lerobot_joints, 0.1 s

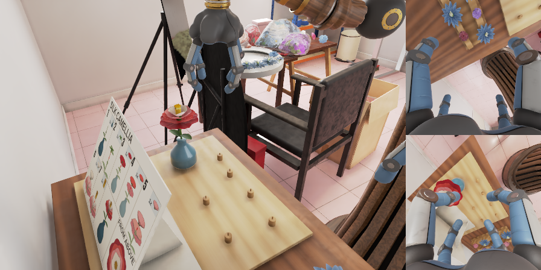R joints 7 3 33 115 -2 -113 -124, 445 -534 305, 5 -4 -100, 11 99 -3, 90, tips 0 -55 179, 54 0 179, 0 55 179, -55 0 179. L joints -80 44 86 103 -46 -102 73, 582 28 341, 0 0 -100, 0 -100 0, 195, tips 0 110 179, 110 0 179, 0 -110 179, -110 0 179. Torso joints 708. Camera 939 -42 601, -55 -62 -56, -72 69 -5
{"right_j1.pos": 6.9, "right_j2.pos": 2.6, "right_j3.pos": 32.7, "right_j4.pos": 114.5, "right_j5.pos": -1.5, "right_j6.pos": -113.0, "right_j7.pos": -124.0, "right_grip.pos": 46, "right_thumb_x.pos": 0.0, "right_thumb_y.pos": -54.9, "right_thumb_z.pos": 178.9, "right_index_x.pos": 54.4, "right_index_y.pos": 0.2, "right_index_z.pos": 178.9, "right_middle_x.pos": -0.3, "right_middle_y.pos": 55.0, "right_middle_z.pos": 178.9, "right_ring_x.pos": -54.6, "right_ring_y.pos": -0.5, "right_ring_z.pos": 178.7, "left_j1.pos": -79.5, "left_j2.pos": 44.4, "left_j3.pos": 86.2, "left_j4.pos": 102.9, "left_j5.pos": -45.5, "left_j6.pos": -101.8, "left_j7.pos": 73.0, "left_grip.pos": 100, "left_thumb_x.pos": 0.0, "left_thumb_y.pos": 109.7, "left_thumb_z.pos": 178.9, "left_index_x.pos": 109.8, "left_index_y.pos": 0.0, "left_index_z.pos": 178.8, "left_middle_x.pos": 0.0, "left_middle_y.pos": -109.8, "left_middle_z.pos": 178.8, "left_ring_x.pos": -109.8, "left_ring_y.pos": 0.0, "left_ring_z.pos": 178.8, "t1.pos": 708.5}

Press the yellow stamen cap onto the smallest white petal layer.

{"done": true}
